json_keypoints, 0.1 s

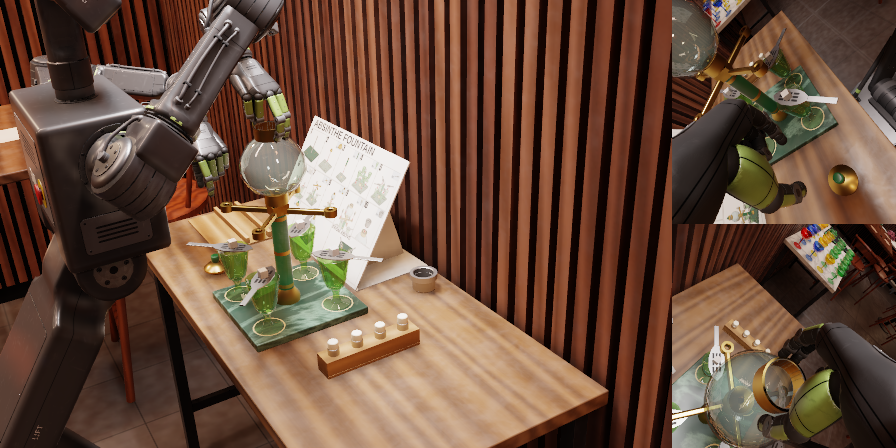R 365 41 393, 1 0 -100, 15 -99 0, 66, tips 15 6 124, 24 88 125, 6 87 125, -10 42 58, -22 41 53. L 298 278 214, 0 0 -100, 0 100 0, 30, tips 15 -16 125, 15 -78 126, 7 -44 74, -10 -40 66, -21 -39 60. Base. Camera -186 -1270 858, 42 80 -43, 87 -49 -7
{"right": {"points": [363.2, 41.1, 512.9, 358.3, 83.3, 392.7, 371.4, -1.8, 393.1], "thumb": [15.4, 6.4, 124.0], "index": [23.6, 87.6, 125.3], "middle": [5.7, 87.3, 125.2], "ring": [-10.1, 41.5, 57.6], "little": [-22.1, 40.6, 53.0]}, "left": {"points": [298.7, 278.7, 333.7, 298.5, 303.2, 213.6, 298.5, 253.3, 213.8], "thumb": [14.8, -15.9, 124.7], "index": [14.9, -77.9, 125.6], "middle": [6.6, -43.8, 74.0], "ring": [-9.5, -40.1, 65.8], "little": [-21.3, -39.2, 59.6]}, "base": [0.0, 0.0, 0.000]}

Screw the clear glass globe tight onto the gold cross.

{"right": {"points": [363.0, 40.5, 511.8, 340.3, 77.7, 391.6, 388.7, 3.9, 392.1], "thumb": [15.4, 4.5, 123.7], "index": [23.6, 87.6, 125.6], "middle": [6.7, 88.3, 125.2], "ring": [-10.3, 40.6, 62.2], "little": [-21.1, 39.6, 58.0]}, "left": {"points": [298.5, 278.3, 334.1, 298.3, 303.0, 214.0, 298.3, 253.0, 214.1], "thumb": [14.9, -15.7, 124.7], "index": [15.0, -77.9, 125.6], "middle": [6.6, -43.8, 74.1], "ring": [-9.6, -40.1, 65.4], "little": [-20.7, -39.1, 58.9]}, "base": [-0.2, -0.1, 0.000]}
